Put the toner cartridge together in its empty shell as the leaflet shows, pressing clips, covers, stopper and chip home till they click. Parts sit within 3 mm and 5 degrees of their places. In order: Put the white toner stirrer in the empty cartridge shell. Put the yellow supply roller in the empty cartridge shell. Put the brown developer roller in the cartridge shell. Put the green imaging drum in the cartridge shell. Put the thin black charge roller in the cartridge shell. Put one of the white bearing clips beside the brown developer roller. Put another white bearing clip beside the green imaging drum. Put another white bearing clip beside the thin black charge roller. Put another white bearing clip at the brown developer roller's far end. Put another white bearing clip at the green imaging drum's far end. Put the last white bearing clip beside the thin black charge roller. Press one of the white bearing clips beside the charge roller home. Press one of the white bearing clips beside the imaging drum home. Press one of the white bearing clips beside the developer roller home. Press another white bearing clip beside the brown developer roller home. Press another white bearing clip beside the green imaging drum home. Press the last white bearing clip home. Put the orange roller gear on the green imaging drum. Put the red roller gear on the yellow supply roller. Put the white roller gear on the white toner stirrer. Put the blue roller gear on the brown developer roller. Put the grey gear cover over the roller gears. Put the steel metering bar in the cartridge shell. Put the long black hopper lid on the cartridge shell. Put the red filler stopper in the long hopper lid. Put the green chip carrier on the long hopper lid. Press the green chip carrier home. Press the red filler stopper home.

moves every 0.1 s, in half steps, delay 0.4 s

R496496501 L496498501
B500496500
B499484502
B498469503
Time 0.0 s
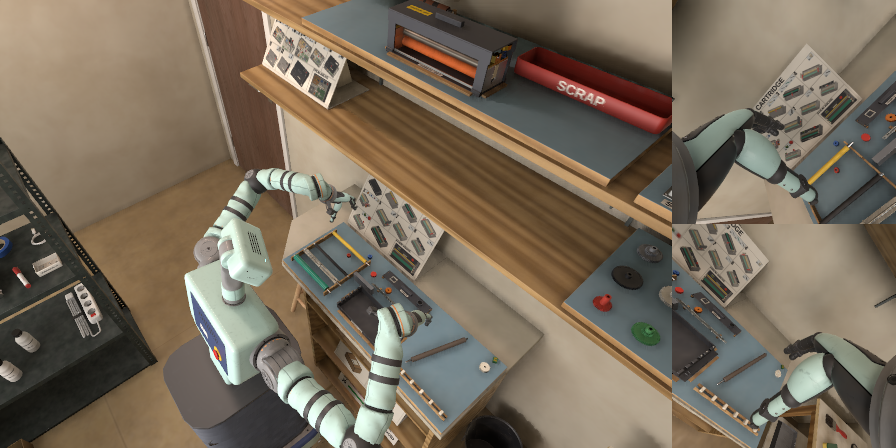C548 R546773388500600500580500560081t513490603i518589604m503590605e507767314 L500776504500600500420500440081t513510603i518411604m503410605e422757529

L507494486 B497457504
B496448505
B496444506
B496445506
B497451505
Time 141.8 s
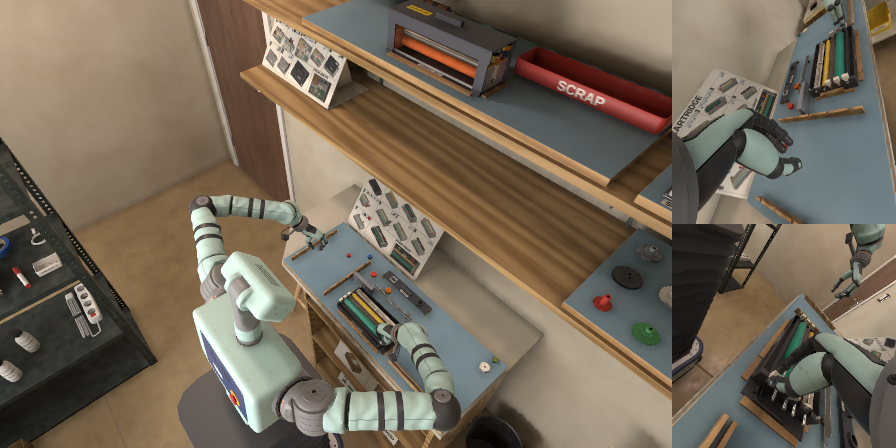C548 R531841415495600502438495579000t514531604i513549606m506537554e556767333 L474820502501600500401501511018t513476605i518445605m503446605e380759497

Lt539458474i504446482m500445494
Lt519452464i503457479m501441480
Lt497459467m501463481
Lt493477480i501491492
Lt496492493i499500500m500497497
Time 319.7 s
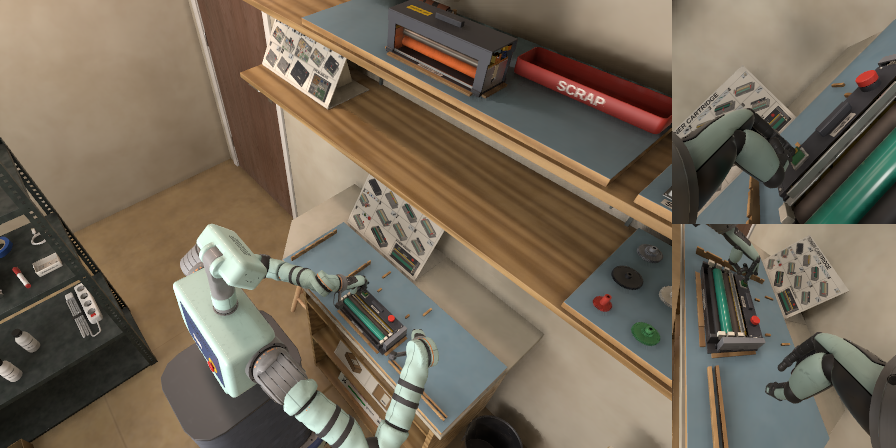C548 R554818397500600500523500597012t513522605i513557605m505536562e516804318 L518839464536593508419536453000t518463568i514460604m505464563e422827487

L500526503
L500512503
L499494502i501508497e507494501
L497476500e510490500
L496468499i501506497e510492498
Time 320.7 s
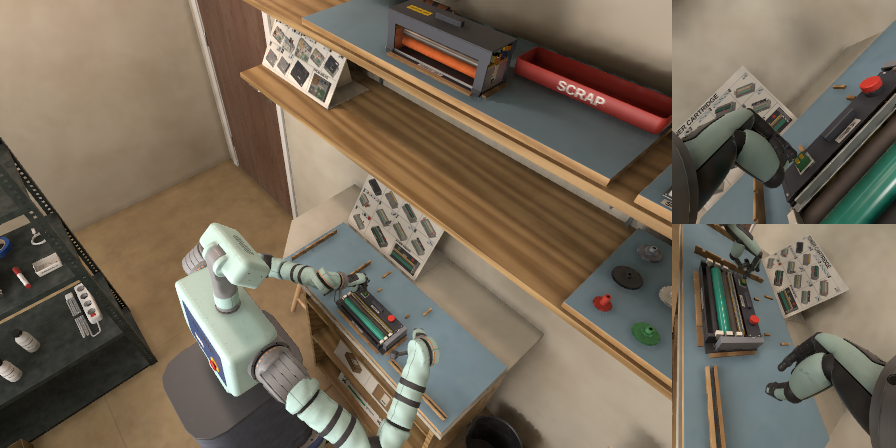C548 R555818397500600500523500597012t513522605i513557605m505536562e516804317 L519835464534594508418533453000t518463568i516466602m505464563e424826487

Li500498501
hold
hold
L494508498
L493518497
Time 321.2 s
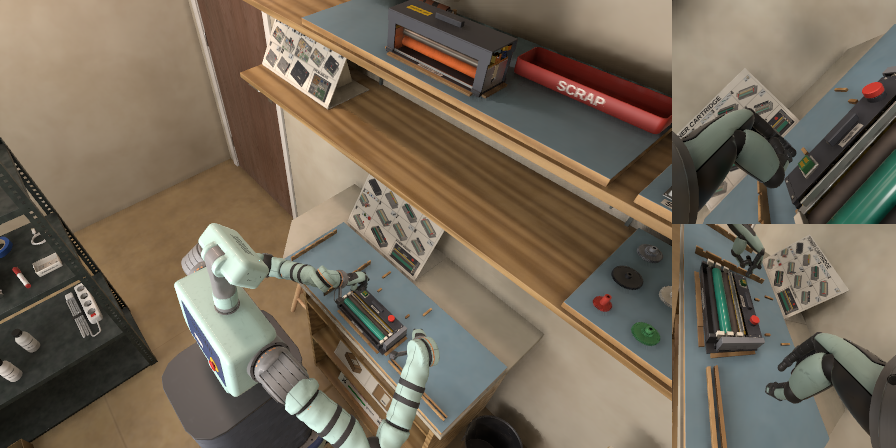C548 R554818397500600500523500597012t513522605i513557605m505536562e516804317 L518833464534594508418533453000t518463568i515462604m505464563e424826487

L494516498
L497512500
L499508502
L497506500
L497508500
L497512500
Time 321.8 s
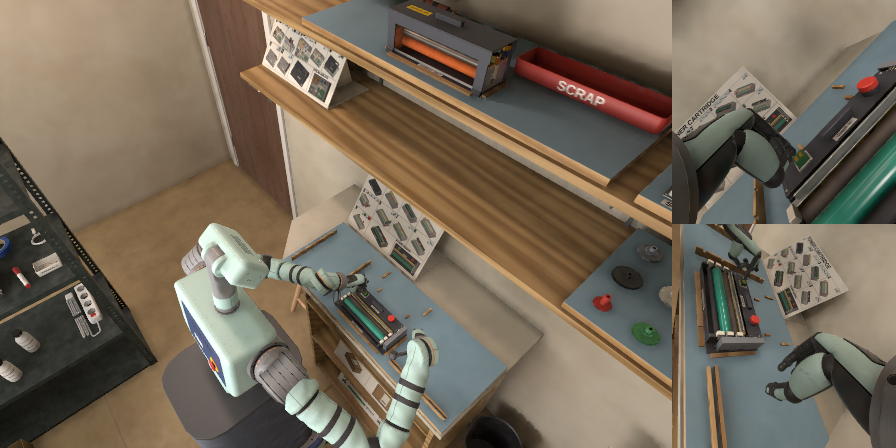C548 R554818397500600500523500597012t513522605i513557605m505536562e516804317 L518836463534594508418533453000t518463568i515460605m505464563e423827486

L497516500
L499522502
L500522503
Li500502499
hold
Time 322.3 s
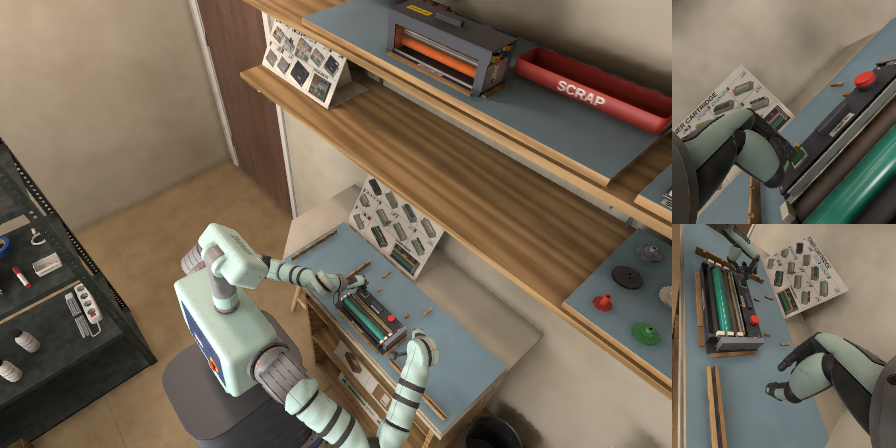C548 R554818397500600500523500597012t513522605i513557605m505536562e516804317 L518838463534594508418534453000t518463568i515460605m505464563e422827486

Li500503499
L500522503i499501500
hold
Li500504499
Li500503499
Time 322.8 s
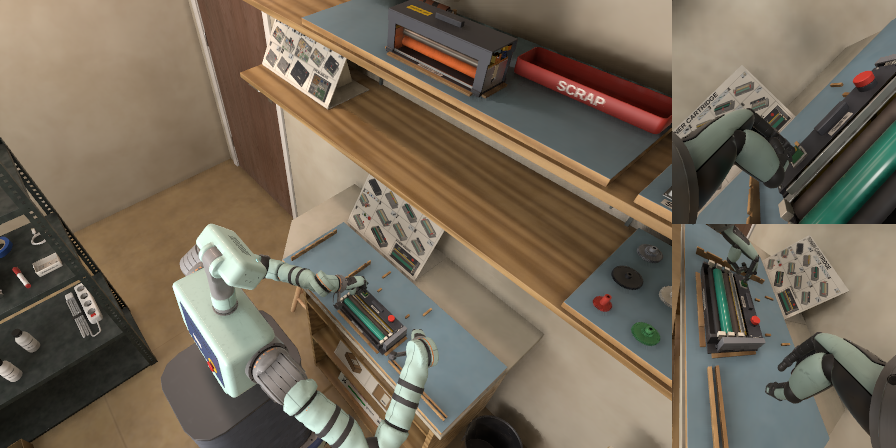C548 R554818397500600500523500597012t513522605i513557605m505536562e516804318 L517839463535593508419535453000t518463568i514458605m505464563e422827487

L500518503i500504499
L500504503
L501486498i501505498e511494499
L513462480e533486485
L527446460i500501500e552482467
L535460446i499496501e554482459
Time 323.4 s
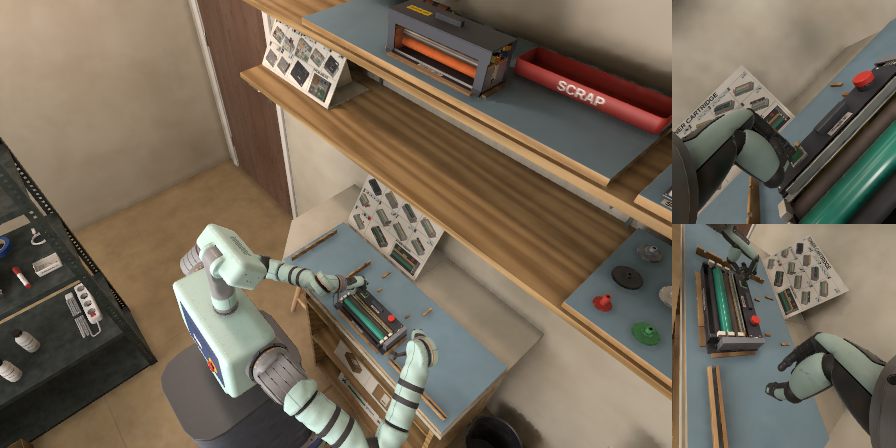C548 R554818397500600500523500597012t513522605i513557605m505536562e516804318 L517839463535593508418534453000t518463568i514458605m505464563e422827486

L539484442e551482456
L541494443i500497501e547478458
L541494446i500501500e545474460
L541494446e548462469
L541498446i500501500e551450482
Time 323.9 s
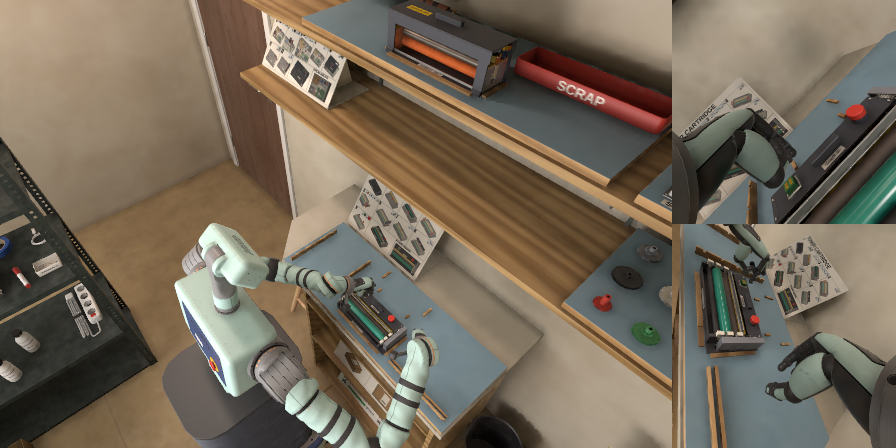C548 R554818397500600500523500597012t513522605i513557605m505536562e516804317 L525831454533594508418533453000t518463568i515462604m505464563e431824481

L534516455i500499500e544450490
L525530466e533458494
L512522482e520470501
L501510496e511482506
L496504502i500499501e505486507
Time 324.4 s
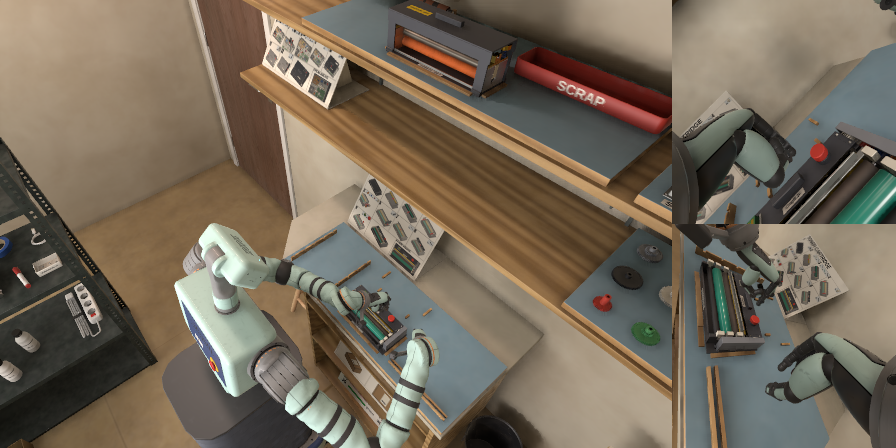C548 R554818397500600500523500597012t513522605i513557605m505536562e516804317 L537831439533594508418533453000t518463568i515461604m505464563e444816471

L496504502e505488507
L497508500e506488505
L498514499i500499500e505490504
L499518502e504492501
L499526502e504494501
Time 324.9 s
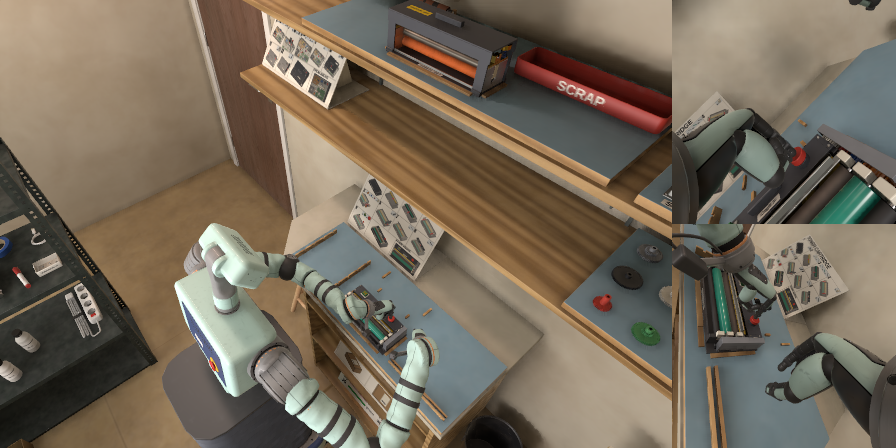C548 R554818397500600500523500597012t513522605i513557605m505536562e516804317 L540836436534594508418533453000t518463568i515461604m505464563e449809471

L500526503
Li499497501
hold
hold
L503526505i499499500
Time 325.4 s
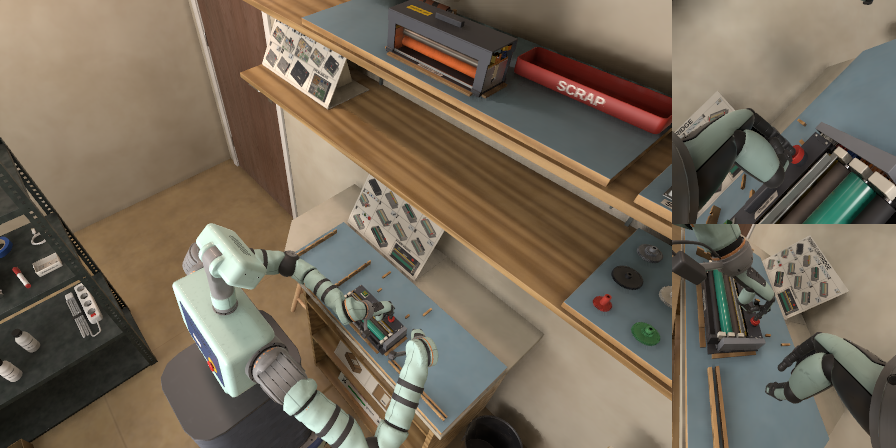C548 R553818397500600500523500597012t513522605i513557605m505536562e516804318 L539837436535593508419535453000t518463568i515459605m505464563e450805473

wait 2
L502510504i499498501
L502492504i500503499
L501464506
L494434508502502501500
L472420521500506503500i500500501e497476536
L456424542501510506500e485478560
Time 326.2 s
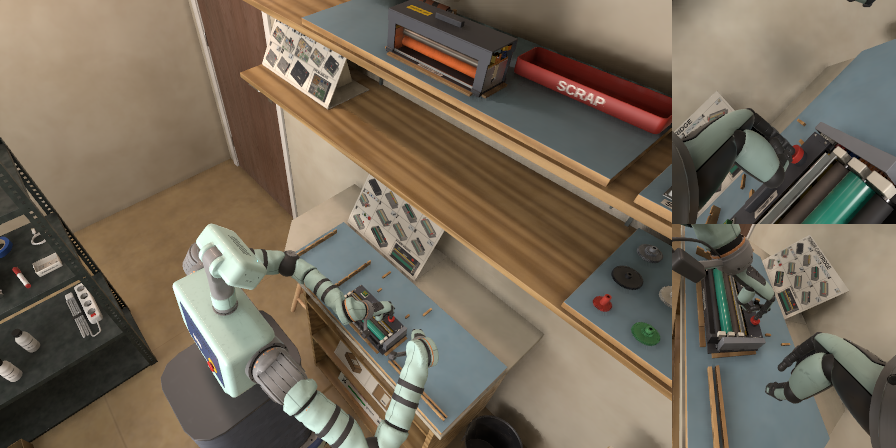C548 R554818397500600500523500597012t513522605i513557605m505536562e516804318 L539837435534594508418534453000t518463568i514459605m505464563e450805473

L444444563502516507500e467486579
L439470576501520508500e450492588
L435486584501520511500e437494591
L432494584501520511500e430492587
L429498582501522511500e421490583
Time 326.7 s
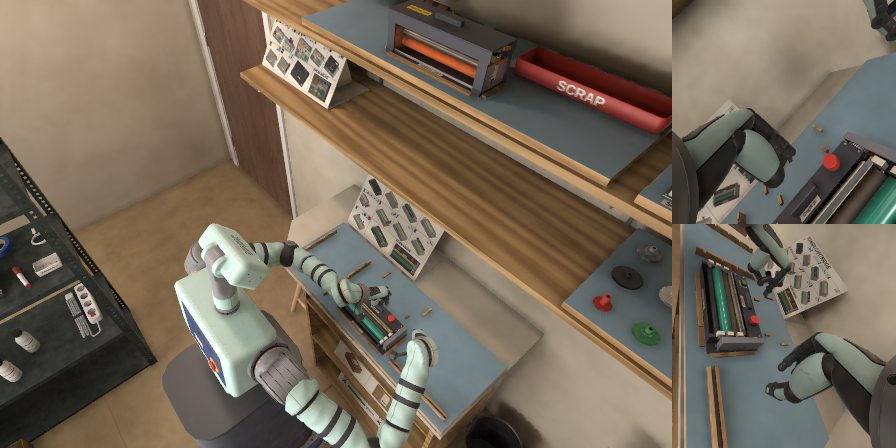C548 R554818397500600500523500597012t513522605i513557605m505536562e516804317 L534821442532595506415531459000t518463568i515461604m505464563e449801481

L429498582501522511500e416484576
L431500583501520511500e412478568
L431498583501520511500e408476560
L431498583501522511500
L431500583501522511500
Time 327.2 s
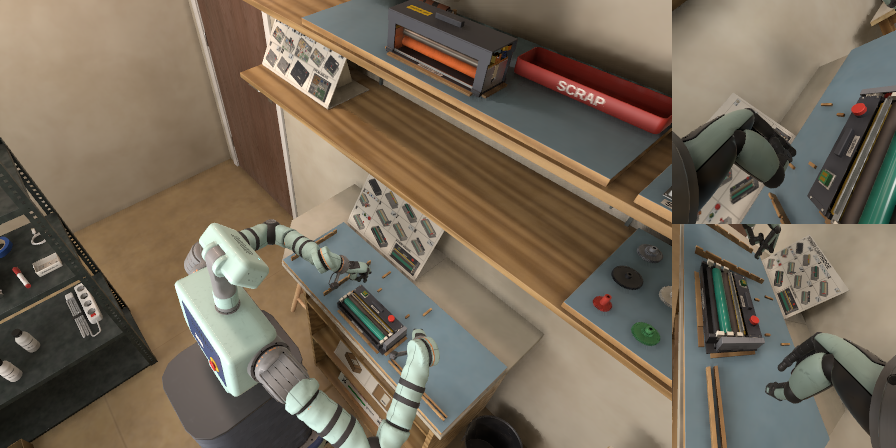C548 R554818397500600500523500597012t513522605i513557605m505536562e516804317 L516818464524597502406524477000t518463568i515461604m505464563e431799505

L432498584501522511500
L432498584501522511500
L429500584501520511500
L431498583500520510500
L431498583501522508500
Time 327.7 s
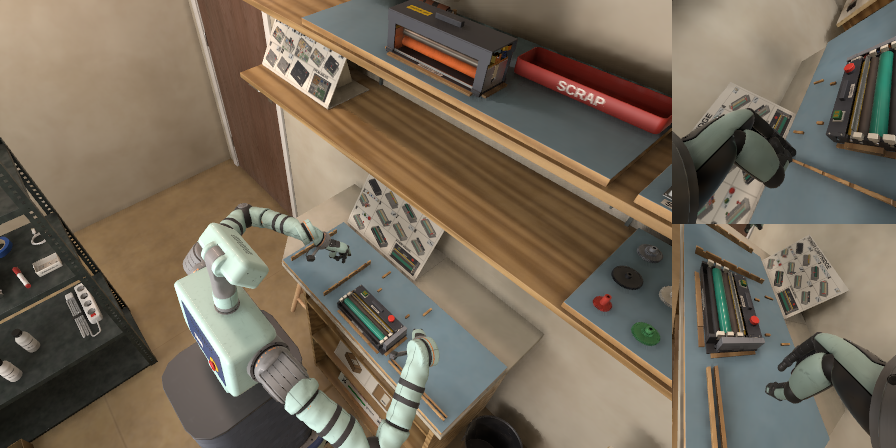C548 R554818397500600500523500597012t513522605i513557605m505536562e516804317 L497818487515599500401515497000t518463568i515461604m505464563e406793521

L432500581502522510500
L440502575502518510500
L449504564501516508500
L462506544499510507500
L477508525499506504500
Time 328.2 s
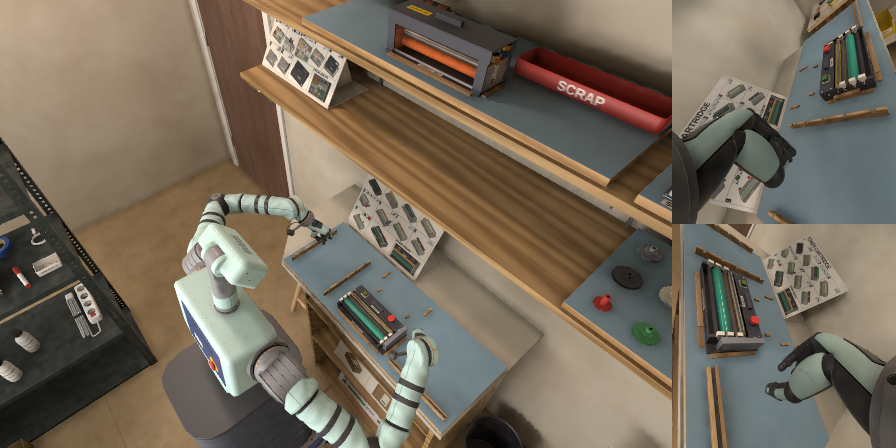C548 R554818397500600500523500597012t513522605i513557605m505536562e516804317 L479819509506600500402506517000t518463568i515461604m505464563e383783525

L488504511
L495500503
L497498500502500501500
hold
hold
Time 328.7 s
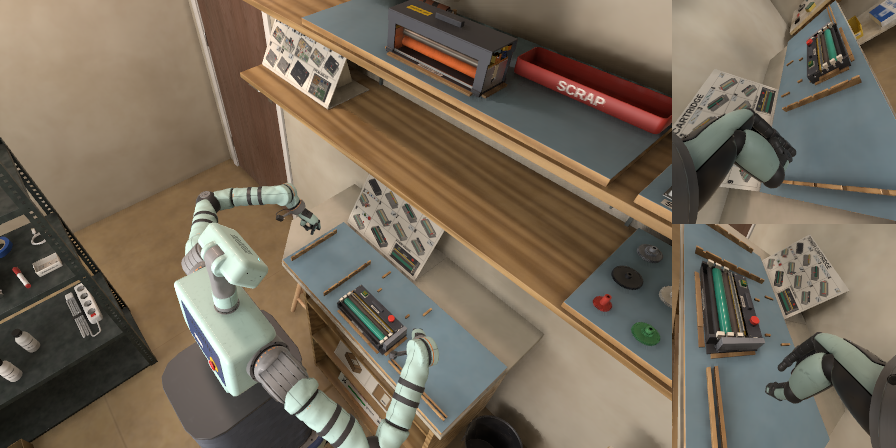C548 R554818397500600500523500597012t513522605i513557605m505536562e516804317 L468821522501600499404501528000t518463568i515461604m505464563e374780525

hold
hold
L500498497
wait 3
Lt500500501i499496501
Lt499501513i499484504m499499509
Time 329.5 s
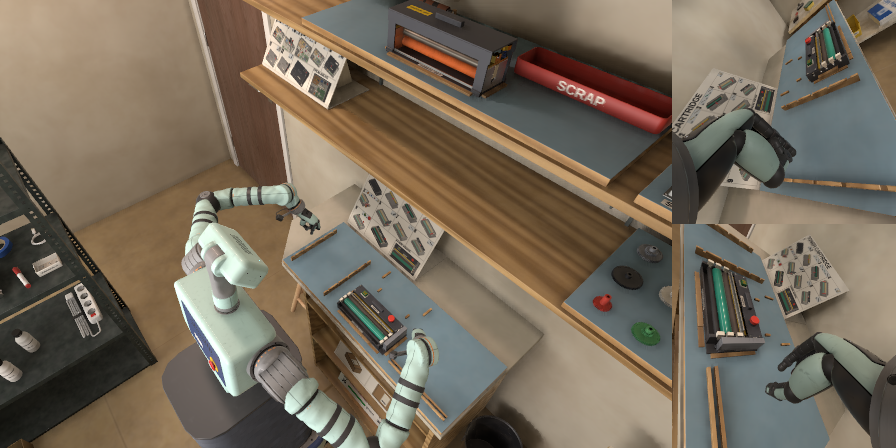C548 R554818397500600500523500597012t513522605i513557605m505536562e516804317 L468821522500600500404500528000t518463568i515461604m505464563e374780525

Lt497515531i498468504m498488529
Lt496538535i501458501m498463540
Lt496543523i503464497m499451532
Lt498535507i505477496m500458514
Lm500479501
Lt500508499m500491500
Lm500496500
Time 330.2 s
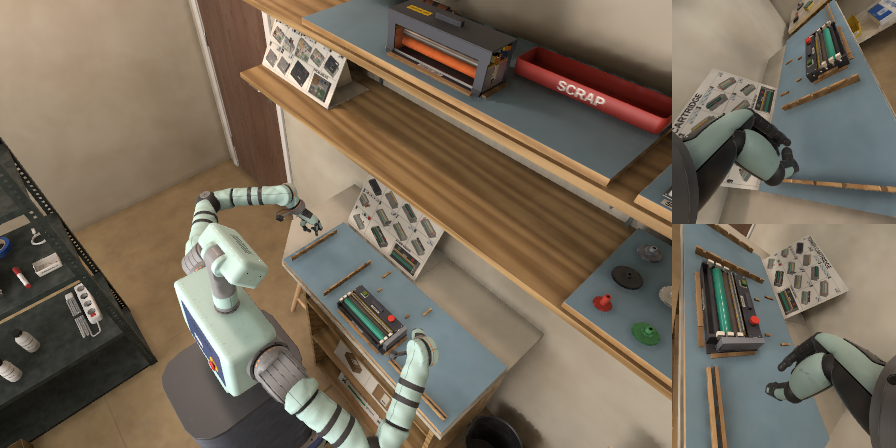C548 R554818397500600500523500597012t513522605i513557605m505536562e516804317 L468821522500600500404500528019t515475597i513433608m504454591e374780525

hold
hold
hold
hold
hold
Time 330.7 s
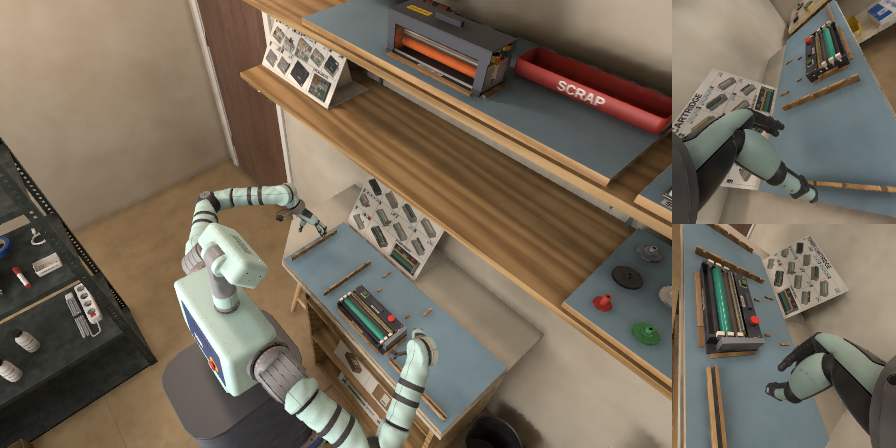C548 R554818397500600500523500597012t513522605i513557605m505536562e516804317 L468821522500600500404500528081t513510603i518411604m503411605e374780525

hold
hold
hold
hold
hold
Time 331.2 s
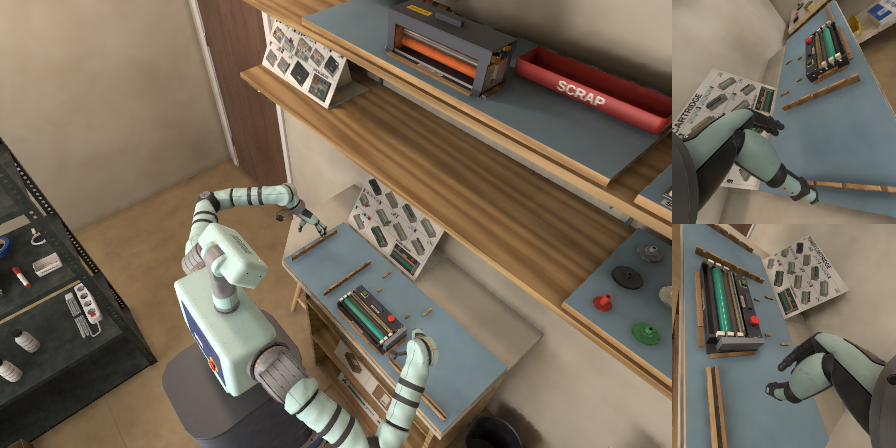C548 R554818397500600500523500597012t513522605i513557605m505536562e516804317 L468821522500600500404500528081t513510603i518411604m503410605e374780525

hold
hold
hold
hold
hold
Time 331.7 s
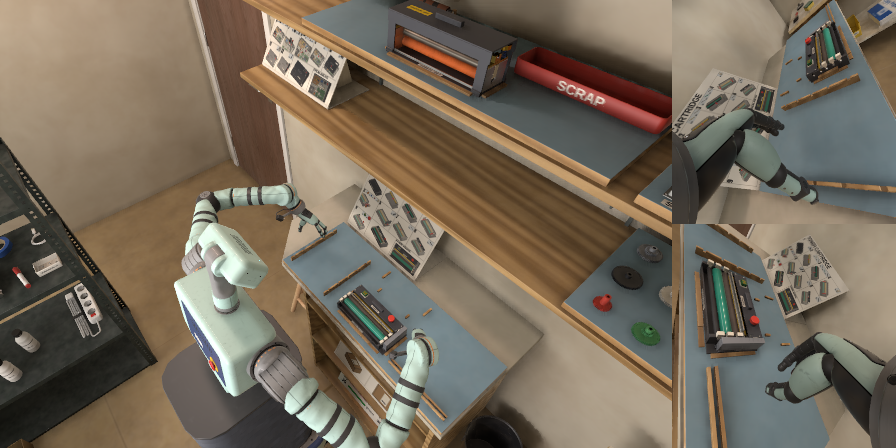C548 R554818397500600500523500597012t513522605i513557605m505536562e516804317 L468821522500600500404500528081t513510603i518411604m503410605e374780525

done
